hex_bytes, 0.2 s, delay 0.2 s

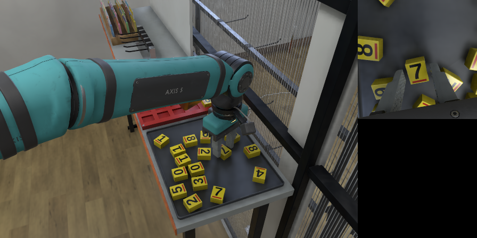R 91 576 552, 0 100 0, -76 0 -65, 38. Camera 606, -3 65 76, 100 4 0

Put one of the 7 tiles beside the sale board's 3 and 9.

7FF803806800800800A77
